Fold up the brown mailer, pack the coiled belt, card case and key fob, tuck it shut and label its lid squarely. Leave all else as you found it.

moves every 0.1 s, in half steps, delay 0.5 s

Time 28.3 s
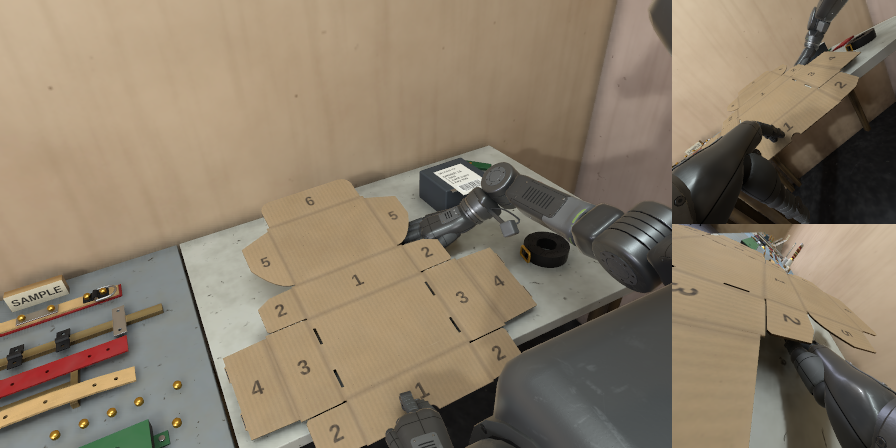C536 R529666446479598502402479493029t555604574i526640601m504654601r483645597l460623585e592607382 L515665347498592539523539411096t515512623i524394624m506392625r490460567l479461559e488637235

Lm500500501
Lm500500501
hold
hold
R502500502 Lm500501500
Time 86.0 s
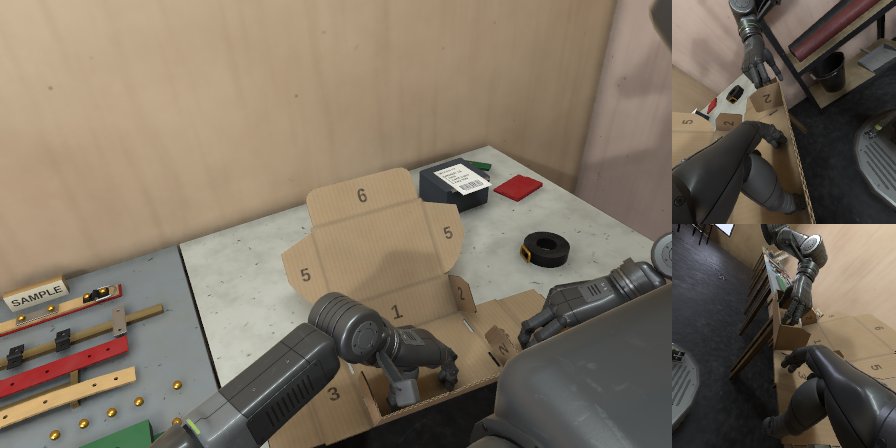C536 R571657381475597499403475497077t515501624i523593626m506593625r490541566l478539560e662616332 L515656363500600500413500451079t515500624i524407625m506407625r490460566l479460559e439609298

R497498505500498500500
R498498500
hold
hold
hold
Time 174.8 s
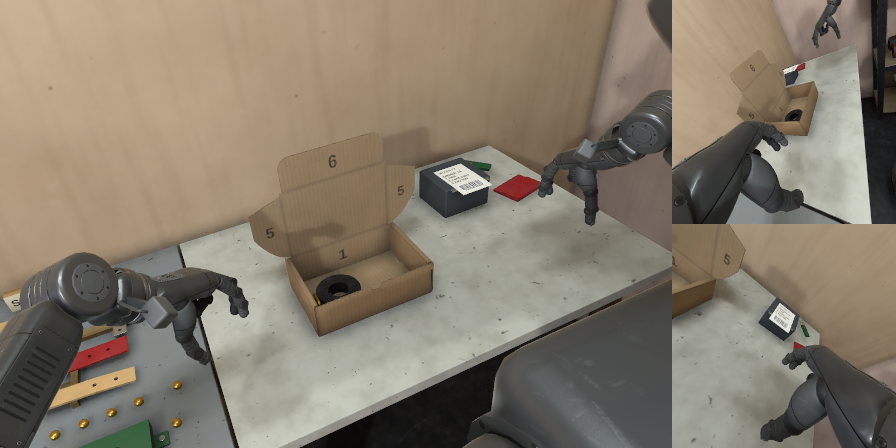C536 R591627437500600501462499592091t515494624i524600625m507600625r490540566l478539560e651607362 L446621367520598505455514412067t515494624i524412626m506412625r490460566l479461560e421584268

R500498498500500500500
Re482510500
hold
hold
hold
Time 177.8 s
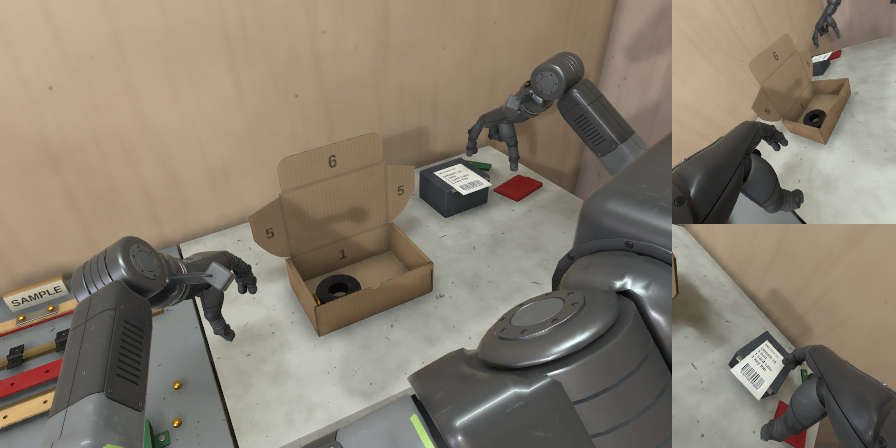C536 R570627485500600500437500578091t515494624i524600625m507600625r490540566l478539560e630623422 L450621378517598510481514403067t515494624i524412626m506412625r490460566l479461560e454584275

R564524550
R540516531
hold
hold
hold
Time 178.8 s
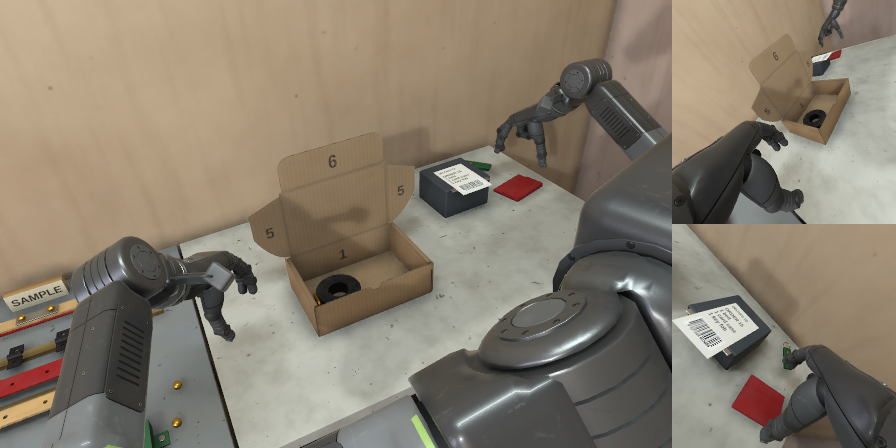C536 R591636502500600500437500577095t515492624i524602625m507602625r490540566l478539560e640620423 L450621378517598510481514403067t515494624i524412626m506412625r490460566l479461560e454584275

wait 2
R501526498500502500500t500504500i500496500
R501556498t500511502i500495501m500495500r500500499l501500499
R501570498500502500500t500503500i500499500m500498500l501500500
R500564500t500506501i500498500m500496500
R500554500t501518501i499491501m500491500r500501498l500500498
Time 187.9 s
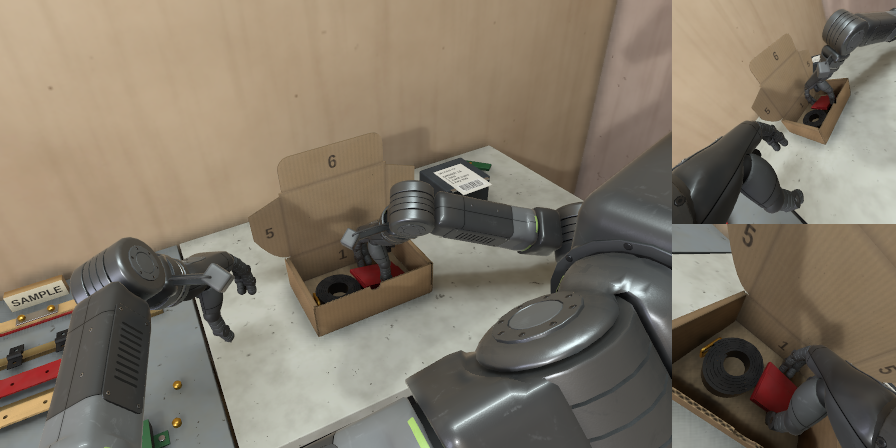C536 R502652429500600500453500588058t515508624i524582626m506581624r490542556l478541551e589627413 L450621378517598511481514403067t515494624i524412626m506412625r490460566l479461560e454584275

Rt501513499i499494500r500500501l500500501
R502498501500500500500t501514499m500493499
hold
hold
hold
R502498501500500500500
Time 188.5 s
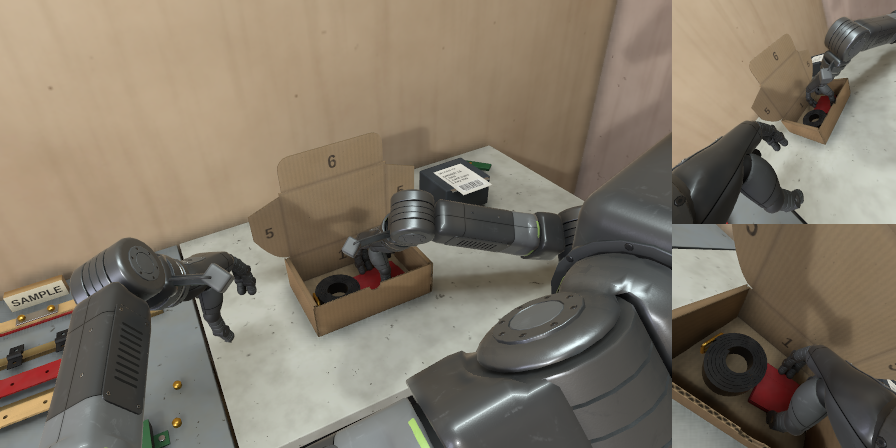C536 R502655429499600501453499588054t514510624i524578625m506581625r490543556l478542551e590628412 L450621377517598511481514403067t515494624i524412626m506412625r490460566l479461560e454584275

Rt502514499i499494499r500500499l501500499
Rt502516499i499492499m500491499
hold
Rt501512499i500494499m500494499
Rt500503500i500499500m500499500
Rt500499500i500501500m500501500
Rt500498500i500502500m500502500
Rt500498500i500503500m500503500l500500501
Rt500498500i500504500m500504500
Rt500495500i500510500m500507500r500499502
Rt501490500i500517500m500514500l500500503
Rt501493500i500518499m500515499r500498506l501498505
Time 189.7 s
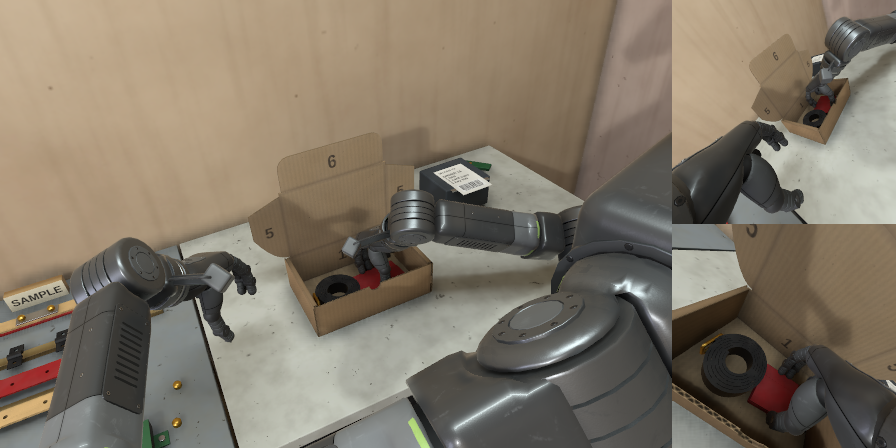C536 R501655429499600501453498588055t514509624i524578626m506580626r490543556l478541551e590628412 L450621377517598511481514403067t515494624i524412626m506412625r490460566l479461560e454584275

Ri500514498m500513499r500499504l500499503
Ri500505499m500507499l500499502
Ri500497500r500500502l500500502
Ri500494501m501499501
Rm501497501r500500502
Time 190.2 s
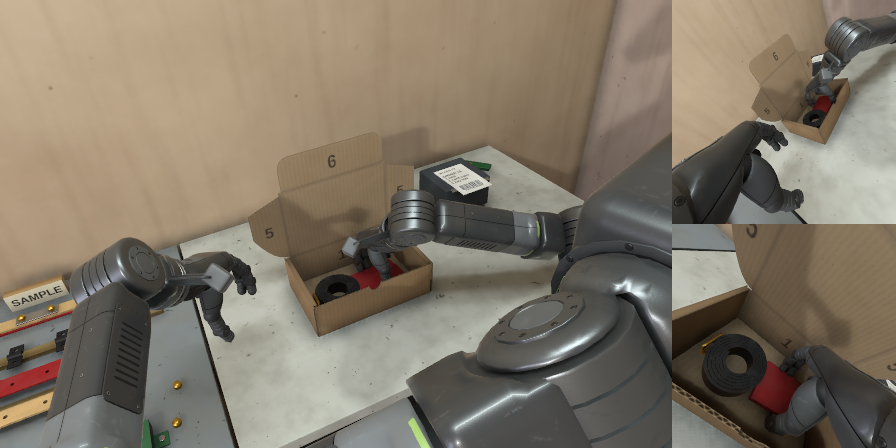C536 R501655429499600502453498588070t514503625i524588626m506588625r490542558l478541552e590628412 L450621377517598511481514403067t515494624i524412626m506412625r490460566l479461560e454584275

Ri500496501m500496501r500500502l500500501
Ri500497501m500496501r500500502
Ri500497501m500496501r500500502l501500501
Rm500496501
hold
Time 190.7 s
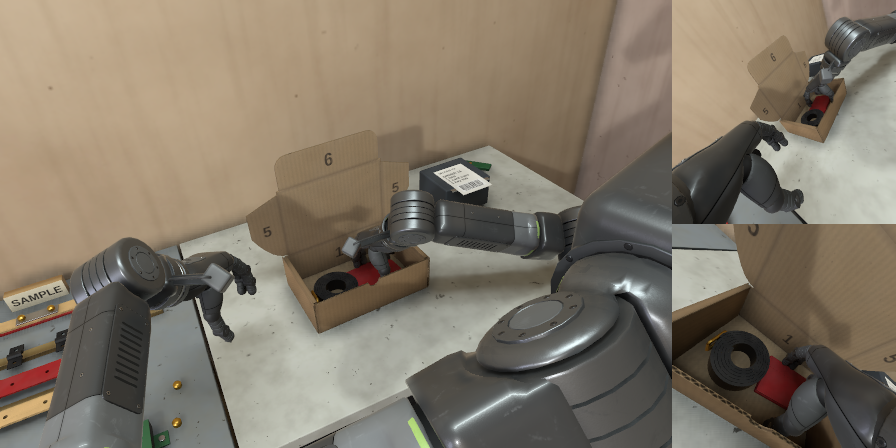C536 R501655429499600501453498588085t515499624i524598625m506600624r490541563l478540557e590628412 L450621378517598511481514403067t515494624i524412626m506412625r490460566l479461560e454584275

Ri500500499m500498500l500499501
R504484497496500498500t500506500i500496499m500494500
R505458496t500512500i500491500m500489500
R506430494t500512500i500488500m500488500
R507420490t500504500i500494500m500494500
R518420492500502500500t500503500i500496500m500495500
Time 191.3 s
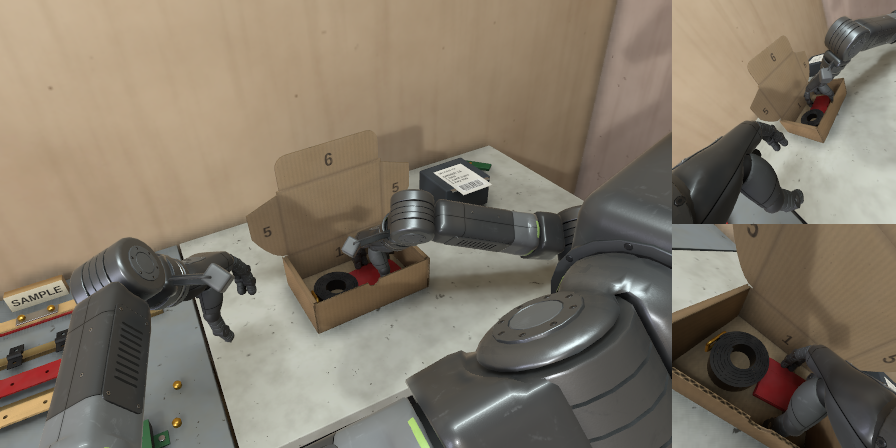C536 R501655429499600502453498588080t515499624i524593626m506596626r490541566l479540559e590628412 L450621378517598511481514403067t515494624i524412626m506412625r490460566l479461560e454584275

R531426497500506500500t500503500e494478524
R555448512500508500500t501516498i499492499m500492498r500500498l501500498e523476542
R577472530500512500500t500502500i500499500m500499500r500499500l501500500e552488542
R593492543498514499500t500511499i500494500m500494499r500500499l500500499e570502531
R597498548498516499500t499494501i501503501m500502501r500500501l500500501e577506521
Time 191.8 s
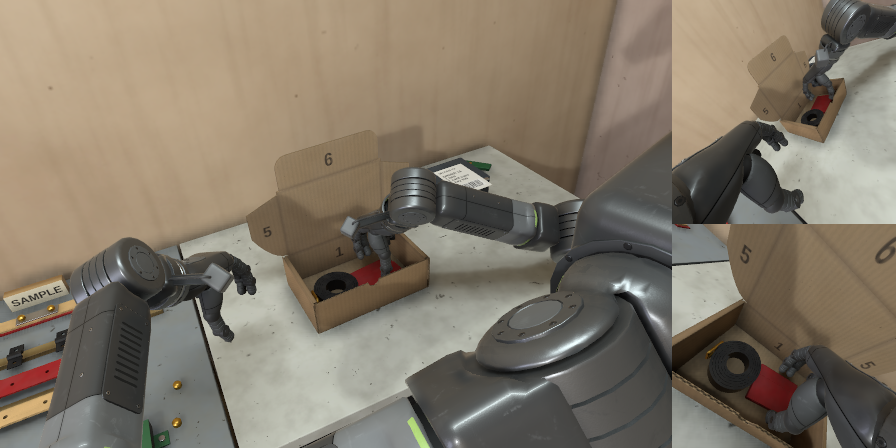C536 R502643428500600500453500588058t515510624i524582625m506584626r490541566l478539560e587625414 L450621378517598510481514403067t515494624i524412626m506412625r490460566l479461560e454584275

R592500552500516500500i500502500m500502500
R585498557500516500500
R577500567501516498500
R569500574501516498500
R562502583500516500500
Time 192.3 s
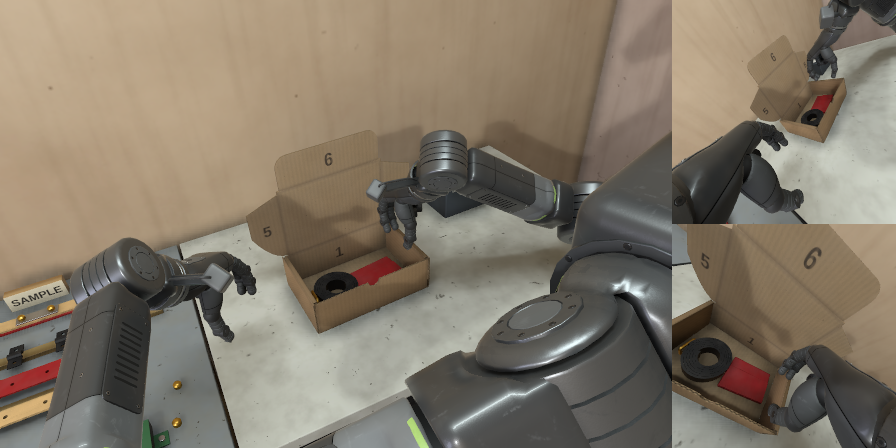C536 R517632432500600500460500592045t515518624i523578625m506578625r490540565l479539559e596622422 L450621378517598510481514403067t515494624i524412626m506412625r490460566l479461560e454584275

R553502590500516500500
R547502594500516500500e538478518
R543502596500516500500
R541500600500516500500
R541502600500516500500
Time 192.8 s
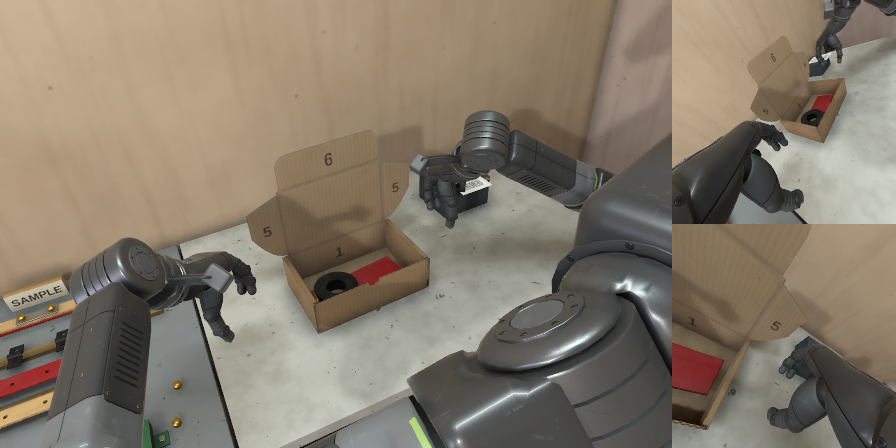C536 R538633448500600500474500597051t515514625i523580625m506580625r490540566l479539559e614622426 L450621377517598511481514403067t515494624i524412626m506412625r490460566l479461560e454584275

R540500599502516501500
R541502597502516501500
R542502598503516499500
R541500600503516499500
R541500597502516501500
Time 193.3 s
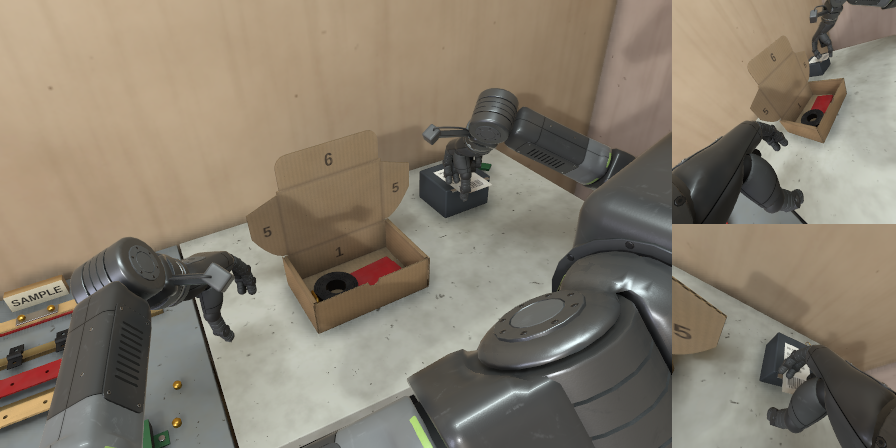C536 R550634473500600499488501599051t515514625i523580625m506580625r490540566l479539559e623617430 L450621378517598511481514403067t515494624i524412626m506412625r490460566l479461560e454584275

R541502597500516500500
R541502597500516500500
R540500599503516499500
R540500599503516499500
R540500599503516499500
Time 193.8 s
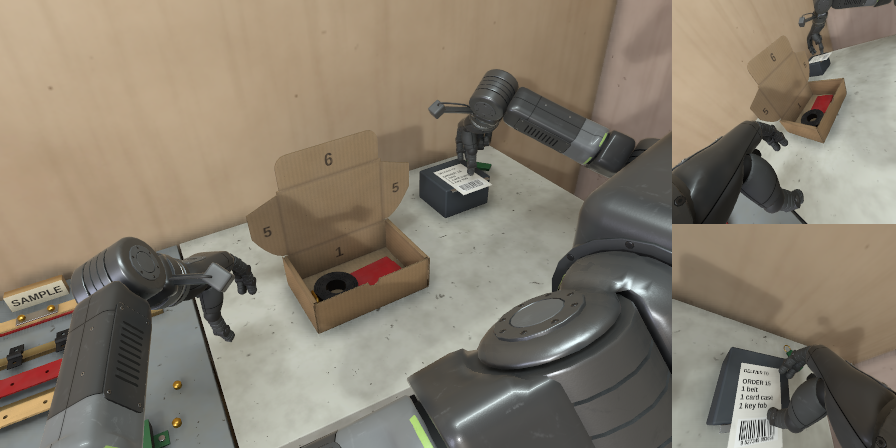C536 R560634499500600500502500600051t515514625i523580625m506580625r490540566l479539559e624611434 L450621378517598510481514403067t515494624i524412626m506412625r490460566l479461560e454584275

R529500573502512501500
R515498535
hold
hold
hold
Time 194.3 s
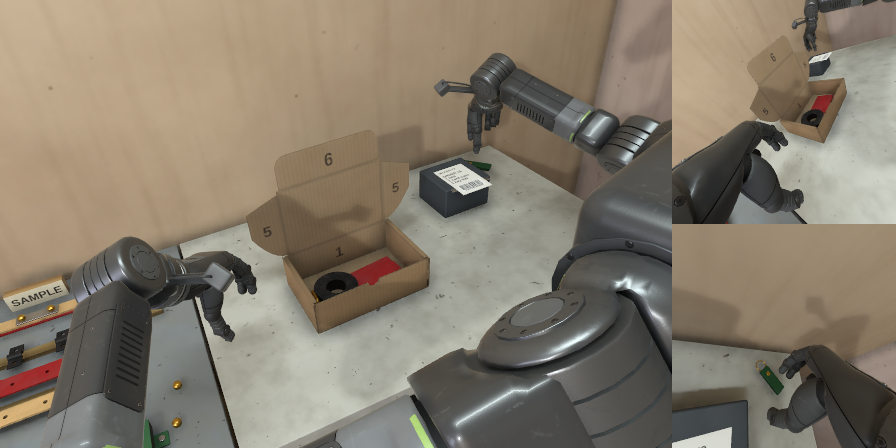C536 R571635524500600499516501599051t515514625i523580625m506580625r490540566l479539559e616603440 L450621378517598510481514403067t515494624i524412626m506412625r490460566l479461560e454584275

hold
R499502497t500501500
R499526497t500505500i500495500m500495500
R501552498
R501566498t500501500i500499500m500499500
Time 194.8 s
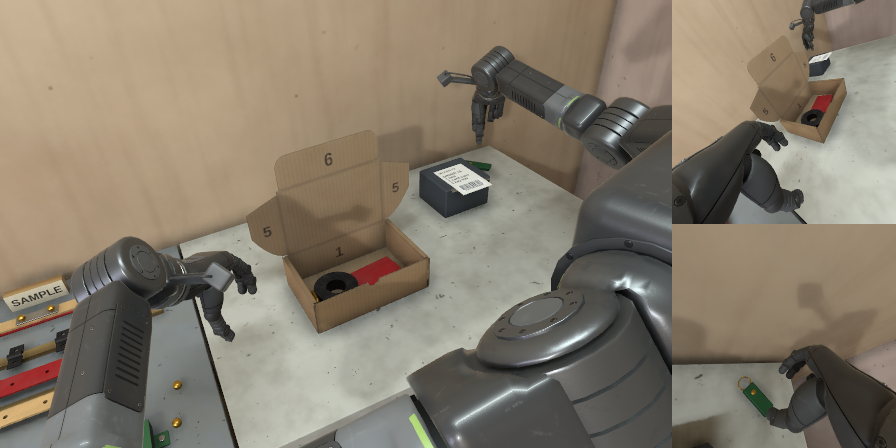C536 R574636534500600500521500598051t515514625i523580625m506580625r490540566l479539559e611597443 L450621378517598510481514403067t515494624i524412626m506412625r490460566l479461560e454584275

R503562499t501509498i500496499m500497499r500500499l500500499
R503554499t500501500i500499500m500499500r500500501l500500501
R501544498t501507499i500496500m500496500r500500499l500500499
R499534497t500497501i500501501m500500501r500500501l500500501
R501526498t500497500i500501500
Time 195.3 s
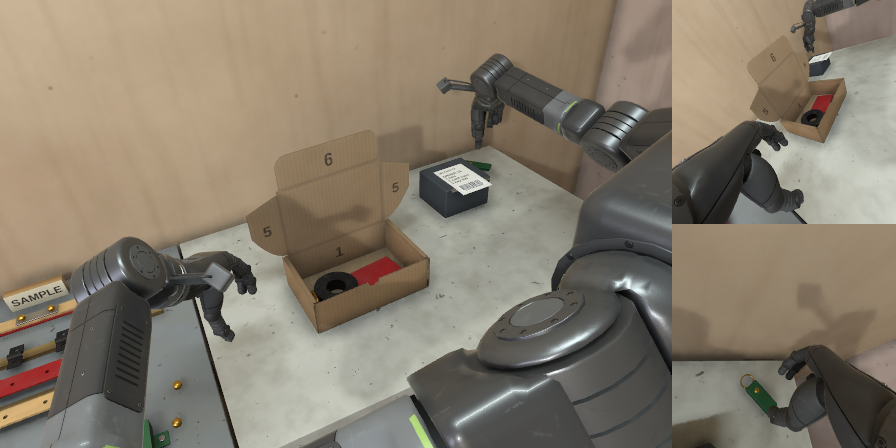C536 R574641534500600500521500598044t515517625i523576625m506577625r490540566l479539559e610599442 L450621378517598510481514403067t515494624i524412626m506412625r490460566l479461560e454584275

hold
R501502498
R501498498
hold
hold
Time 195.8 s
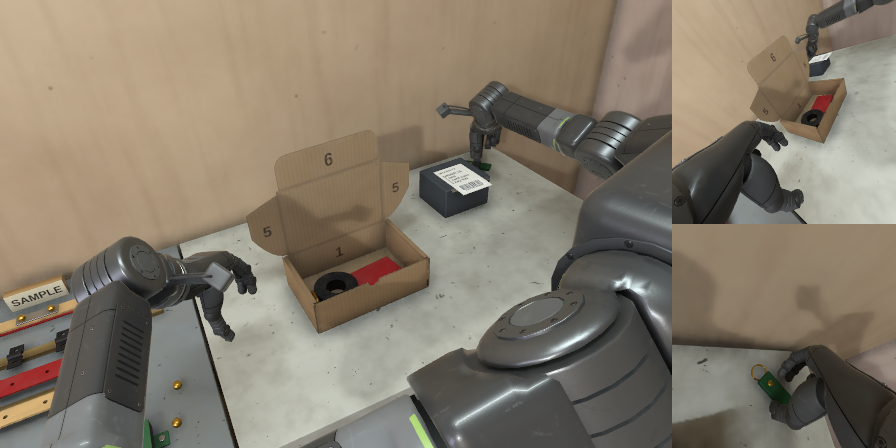C536 R574655534500600500521500598036t515523624i523574625m506574625r490540565l479539559e608602441 L450621378517598510481514403067t515494624i524412626m506412625r490460566l479461560e454584275

Rt500505500i500496500m500495500
hold
Rt500505500i500496500m500495500
Rt500504500i500496500m500495500
Rt500504500i500496500m500495500
Ri500496500m500494500
Rt500499500i501500500m500494500
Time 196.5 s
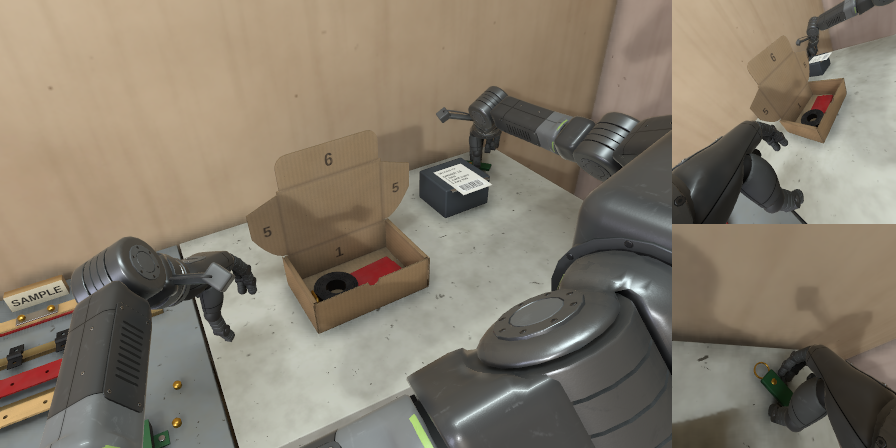C536 R574657534500600500521500598040t515519624i523574625m506574626r490540566l478539560e607602440 L450621378517598510481514403067t515494624i524412626m506412625r490460566l479461560e454584275

Ri500501500m500497500
Rt501506499i500498500m500498499r500500499l501500499
Rt501514497i499494499m500497498r500500497l501500497
Rt501517496i499492498m500495497
Rm499494497r500500497l501500497
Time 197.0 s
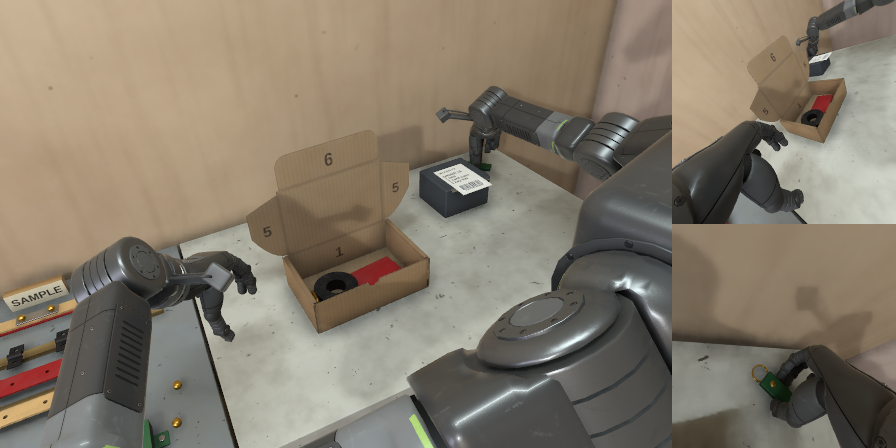C536 R574657534500600500521500598027t515525624i524569625m506566626r490540566l478539560e607602440 L450621378517598510481514403067t515494624i524412626m506412625r490460566l479461560e454584275

Ri499493498m499492497r500500497l501500497
Rr500500497
Rr500500497l500500498
Rr500500497l500500498
hold
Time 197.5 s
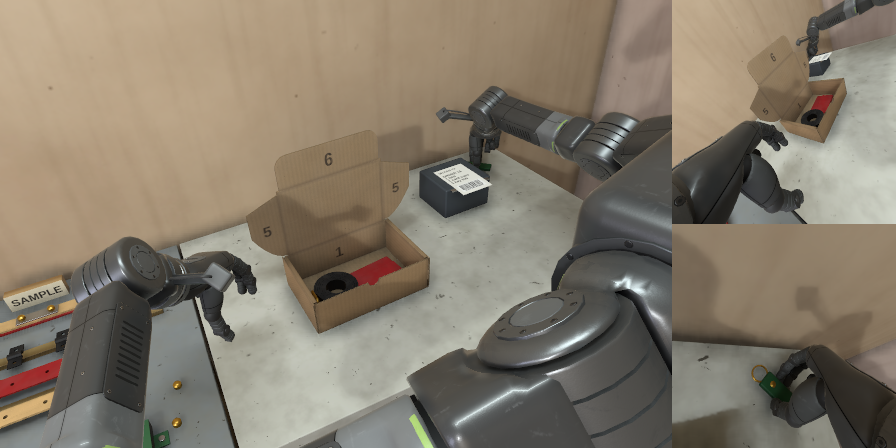C536 R574657534500600500521500598025t515526624i524568625m507565625r490540564l479539558e607602440 L450621378517598510481514403067t515494624i524412626m506412625r490460566l479461560e454584275

Rr500501497l500501498
hold
hold
Rr499501499l500501499
hold
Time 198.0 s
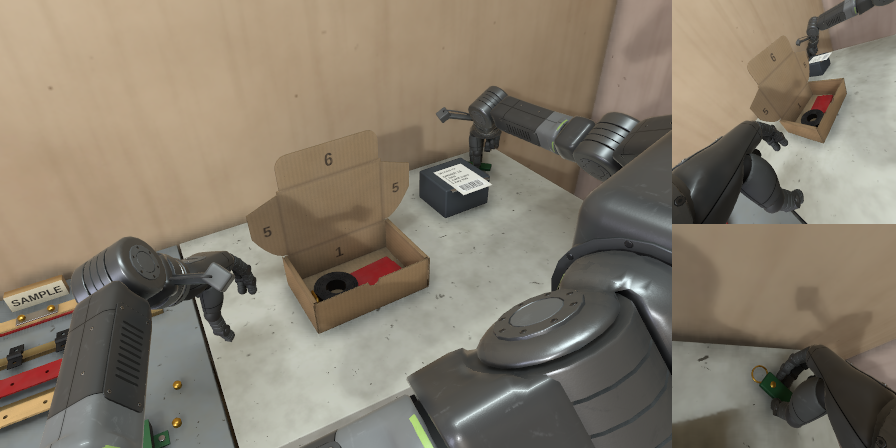C536 R574657534500600500521500598024t515526624i523567625m506564625r491540559l479539554e607602440 L450621378517598510481514403067t515494624i524412626m506412625r490460566l479461560e454584275

hold
Rr500502499l500501499
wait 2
R503476499
R503452499
R500422500
R500406496
R496402486500498500500
R491416470500494500500
R480448441500490500500e538516493
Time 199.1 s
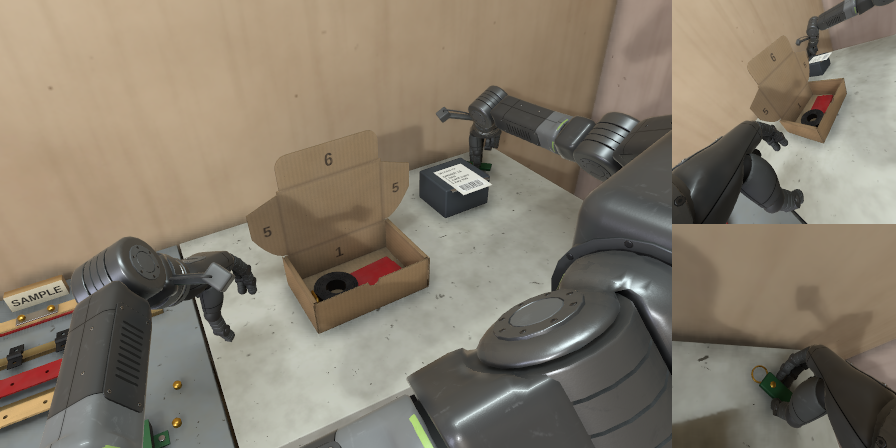C536 R574656534500600500521500598024t515526624i523567625m506564625r490543556l478542551e608602441 L450621378517598510481514403067t515494624i524412626m506412625r490460566l479461560e454584275

R471476416500486500500
R466496400498482499500
R462498393497480501500
R461500392497480501500
R461500395500480500500
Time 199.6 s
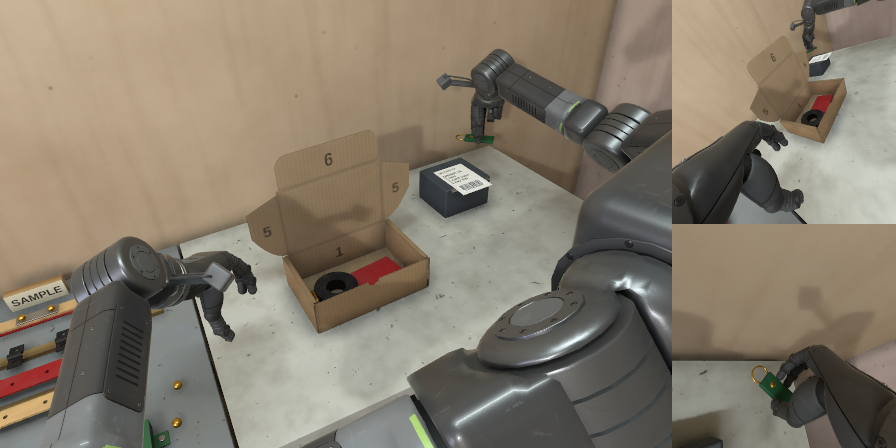C536 R573634531500600500520500598024t515526624i523567625m506564625r490543556l478542551e613600442 L450621378517598510481514403067t515494624i524412626m506412625r490460566l479461560e454584275

R461502395500480500500
R462502393497480501500
R461500392497480501500
R460500394497480501500e501518482
R460500394498482499500e495518484
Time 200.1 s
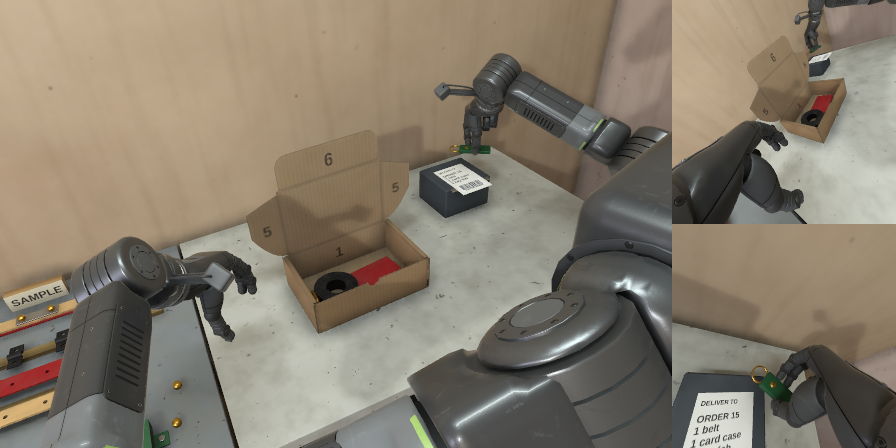C536 R564631507500600500505500600024t515526624i523567625m506564625r490543556l478542551e623609436 L450621378517598510481514403067t515494624i524412626m506412625r490460566l479461560e454584275

R460500398498482499500e485518485
R452500404497480501500
R445498409499480502500
R437498416500480500500
R428498422500480500500
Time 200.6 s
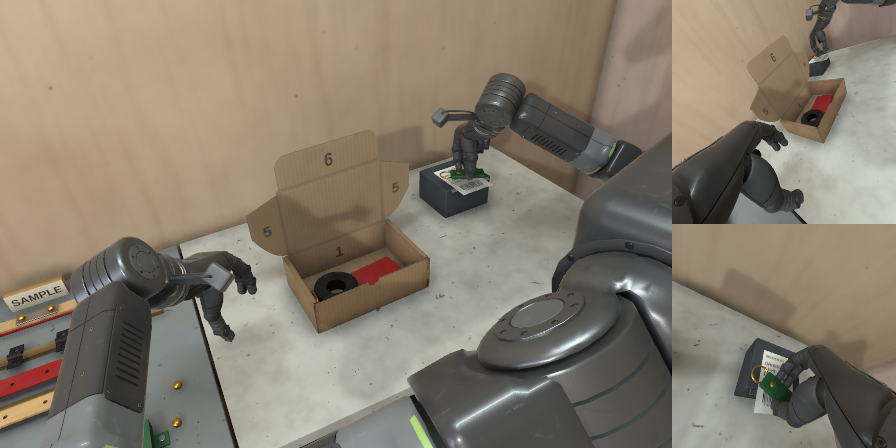C536 R554631480500600501487499599024t515526624i523567625m506564625r490543556l478542551e625616431 L450621378517598510481514403067t515494624i524412626m506412625r490460566l479461560e454584275

R420498429498480499500
R414498435497482501500
R411498438499482502500e423498490
R411498438500480500500
R410498440500480500500
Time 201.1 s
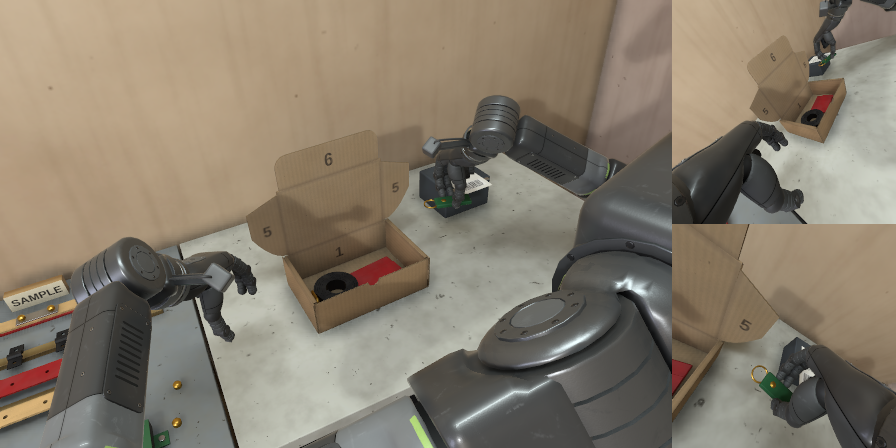C536 R541632456500600501471500596024t515526624i523567625m506564625r490543556l478542551e618621427 L450621378517598510481514403067t515494624i524412626m506412625r490460566l479461560e454584275

R417498444499482502500e431486488
R449498463e461486497
R483498486
hold
hold
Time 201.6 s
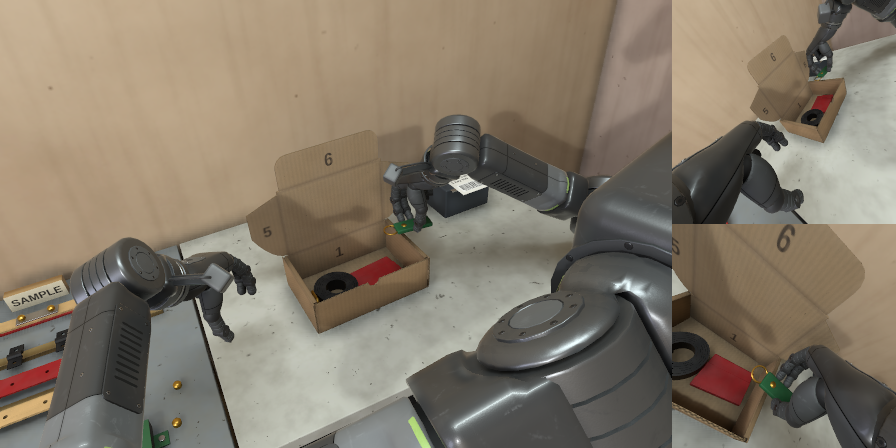C536 R518632439501600500455500589024t515526624i523567625m506564625r490543556l478542551e598622424 L450621378517598510481514403067t515494624i524412626m506412625r490460566l479461560e454584275

hold
R503498499502498501500
R502502501
R495528504500496500500
R489556508500494500500
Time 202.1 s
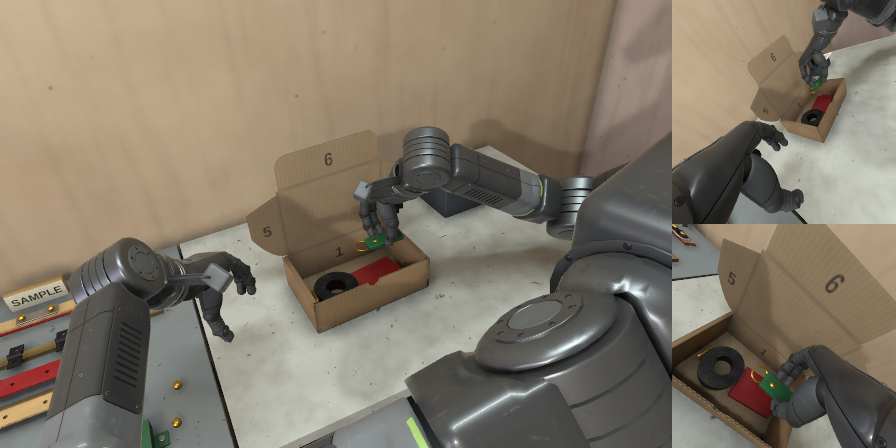C536 R506632431500600500448500585024t515526624i523567625m506564625r490543556l478542551e589619422 L450621378517598510481514403067t515494624i524412626m506412625r490460566l479461560e454584275

R490570506
R495568504500498500500
R499558502
R502548501
R503534499
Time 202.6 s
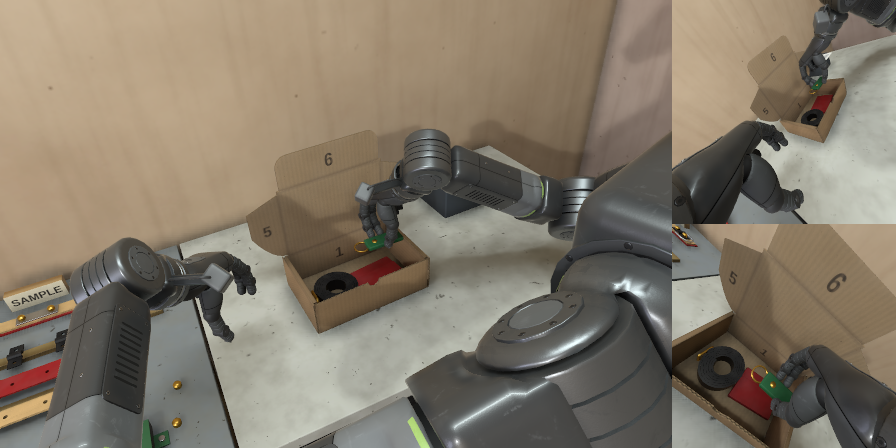C536 R506634431500600500446500584024t515526624i523567625m506564625r490543556l478542551e590620422 L450621378517598511481514403067t515494624i524412626m506412625r490460566l479461560e454584275

R504522500
R504512500
hold
R503506499
hold
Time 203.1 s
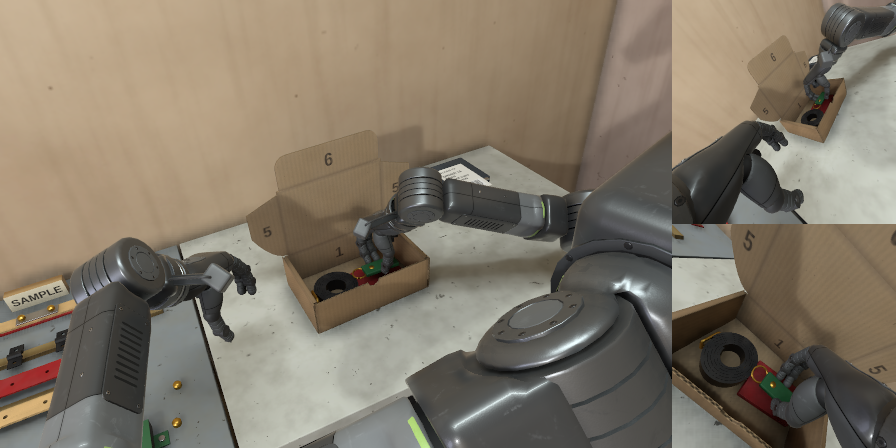C536 R504650432500600500444500583024t515526624i523567625m506564625r490543556l478542551e594625418 L450621378517598510481514403067t515494624i524412626m506412625r490460566l479461560e454584275

hold
R502498501500500500500
hold
hold
hold
R502498501
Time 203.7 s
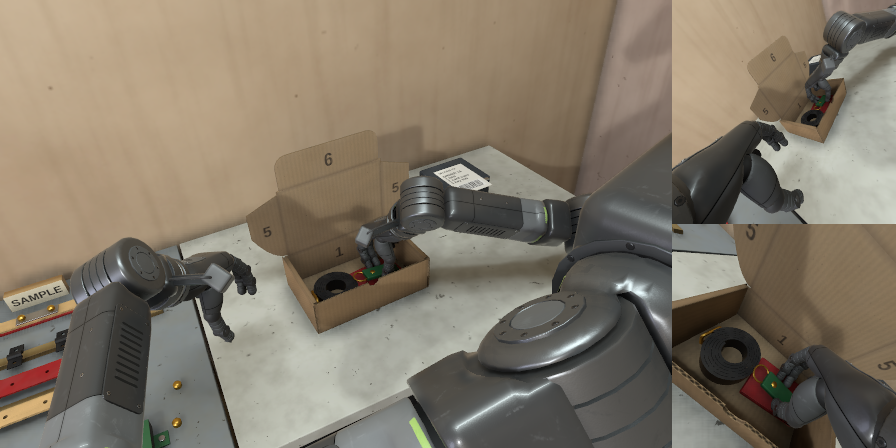C536 R504653432500600501445499583024t514526624i523567625m506564625r490543556l478542551e595625417 L450621377517598511481514403067t515494624i524412626m506412625r490460566l479461560e454584275

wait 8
Rt502509498i500497499m500496498
Rt500502500i500499500m500499500
Rt500499500i500501500m500501500
Rt500498500i500501500m500501500
Rt500498500i500502500m500502500
Rt500498500i500503500m500503500
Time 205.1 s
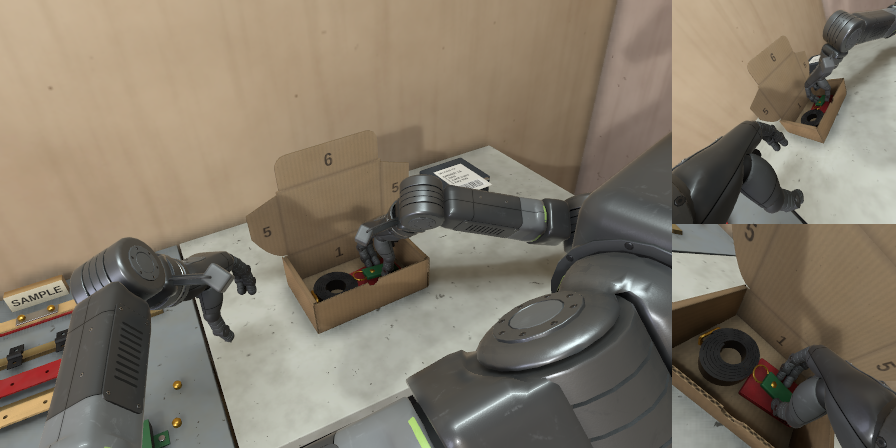C536 R504652433500600500445499583024t514526624i523567625m506564625r490543556l478542551e594625418 L450621378517598511481514403067t515494624i524412626m506412625r490460566l479461560e454584275

Rt501495500i500506500m500508500r500498502l500499502
Rt501496500i500504501r500499504l500499503
Rr500497504l501498506
Ri500501500r500499506l500500504
Rr500499503l500500502
Rr500500502l500500502
